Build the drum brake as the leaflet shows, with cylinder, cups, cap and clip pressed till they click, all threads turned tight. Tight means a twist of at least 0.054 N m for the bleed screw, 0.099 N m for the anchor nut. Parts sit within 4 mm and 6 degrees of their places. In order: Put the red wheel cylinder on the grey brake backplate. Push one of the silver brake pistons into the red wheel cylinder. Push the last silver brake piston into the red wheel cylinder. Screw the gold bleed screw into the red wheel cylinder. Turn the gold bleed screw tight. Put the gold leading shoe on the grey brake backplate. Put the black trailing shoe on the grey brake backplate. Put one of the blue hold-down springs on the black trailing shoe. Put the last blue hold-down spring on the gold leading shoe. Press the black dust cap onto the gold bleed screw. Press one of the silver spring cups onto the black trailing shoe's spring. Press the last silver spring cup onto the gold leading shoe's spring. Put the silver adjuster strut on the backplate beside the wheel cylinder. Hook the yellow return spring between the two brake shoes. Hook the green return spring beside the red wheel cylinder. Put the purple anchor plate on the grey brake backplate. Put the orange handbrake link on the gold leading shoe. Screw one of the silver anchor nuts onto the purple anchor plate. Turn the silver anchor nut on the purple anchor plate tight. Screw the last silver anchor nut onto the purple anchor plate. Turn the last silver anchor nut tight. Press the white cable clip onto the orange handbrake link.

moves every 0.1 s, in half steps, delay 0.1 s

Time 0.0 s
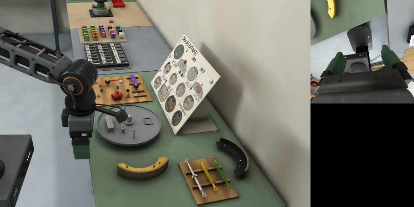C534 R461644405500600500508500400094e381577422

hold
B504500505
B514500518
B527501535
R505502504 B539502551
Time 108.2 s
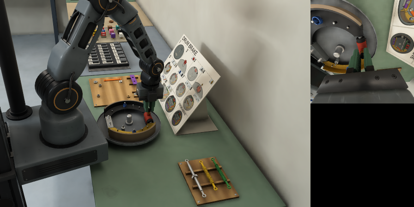C534 R505683505500600500596500526012e466564476

R500526500
hold
hold
hold
R500514500
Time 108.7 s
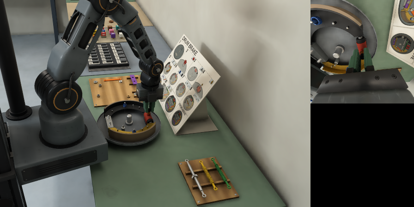C534 R505684505501600500597499526012e467565476

R500508500
R500502500
R501496498
R501494498
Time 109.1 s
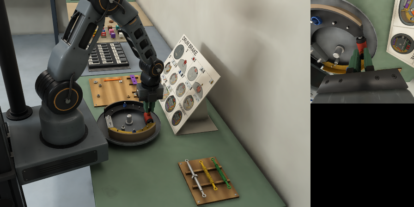C534 R505684505500600500596500526012e466565476

R500494500500502500500
hold
hold
R500494500500500500510
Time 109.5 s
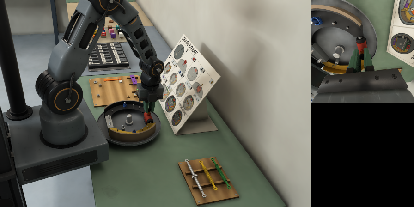C534 R505684505500600500597500526012e466565476

R500494500500500500507
hold
hold
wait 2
R500498500
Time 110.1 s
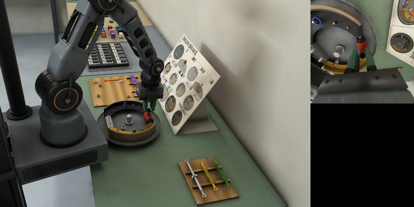C534 R505683505500600501597500526019e466564476

R499482502
R491468508500500500515
R467468538
R443476570
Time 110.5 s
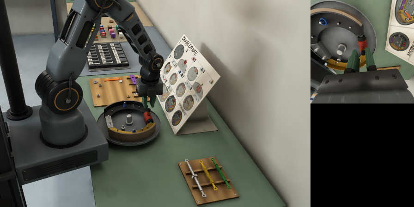C534 R503678507500600501597500525019e463563474

R431490586
R426500589
R426508589
R426512589
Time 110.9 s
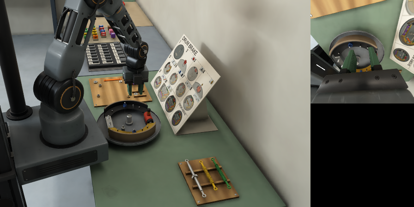C534 R490676523500600500597500526034e456562480

R426514589
R426516589
R426520589
R426522589
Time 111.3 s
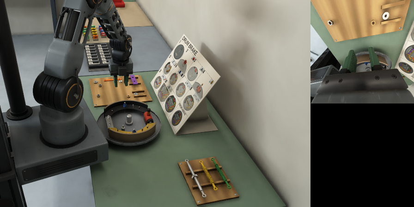C534 R472679545500600500597500526034e451566491

R427524588
R427526588
R427530588
R427534588500502500500
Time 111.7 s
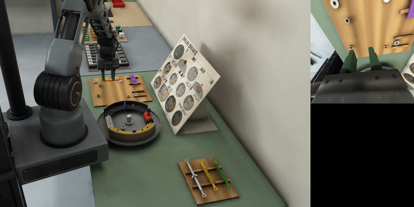C534 R456684564500600500597500526034e446574504

R431538586
R438544576
R460544547
R482540521
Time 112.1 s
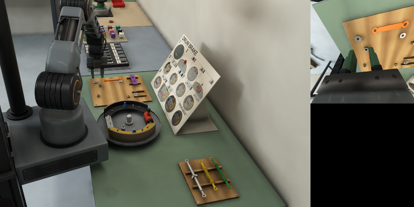C534 R442693582500600499597500525034e439587517

R495526506
hold
hold
hold
R502514501
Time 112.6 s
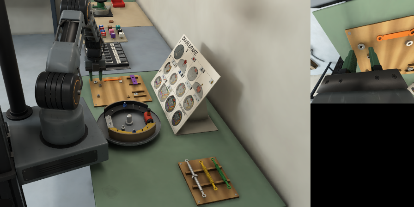C534 R440697583500600500597500525034e438592520

R500528500
R500530500
R500522500
R500512500
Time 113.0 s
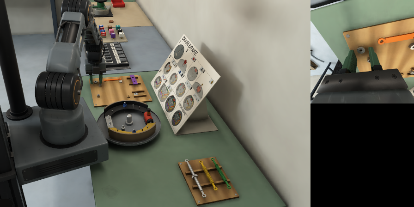C534 R440702583500600500597500525034e438595521

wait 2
R501500498500500500475
hold
R500500500
hold
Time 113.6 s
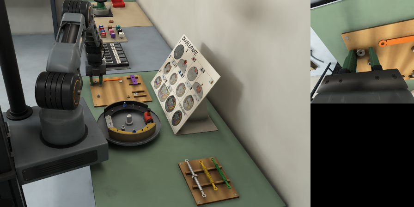C534 R441703583500600500597500525034e438596522

hold
hold
hold
hold
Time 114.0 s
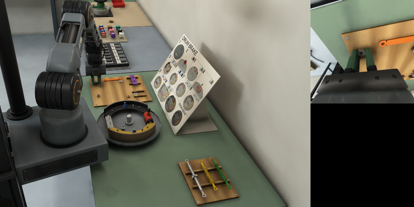C534 R441703583500600500597500525019e438596522

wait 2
R501478498
R505456494
R520440467
R539432437
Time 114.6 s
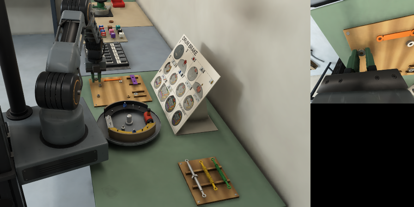C534 R441697582500600500597500525019e438593520

R554438418
R559454407
R560468403
R562472399499498502500
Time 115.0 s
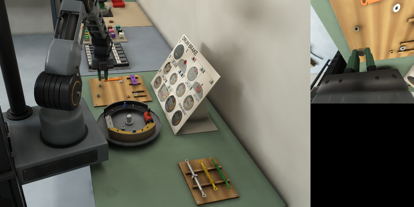C534 R451686566500600501597500525019e443577507

R564478398
R565482396
R564488398
R565492399
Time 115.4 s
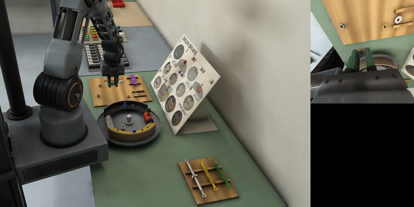C534 R467680541499600501597501526019e448566492

R565498399
R559506404
R539520434
R521528468498498499500
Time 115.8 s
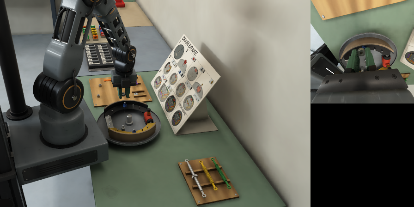C534 R479681520499600501597501525019e453562481

R508522489
R502508497
hold
hold
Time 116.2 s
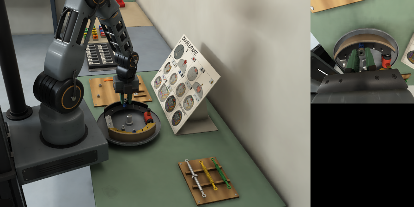C534 R481684518500600500596500526019e456563482

R500506500
R498512499
R500514500
R500514500
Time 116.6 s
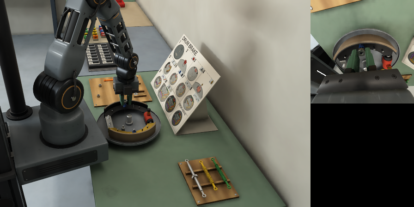C534 R481686518499600500596501526019e456563483

R500514500
R500516500
R500518500
R500524500
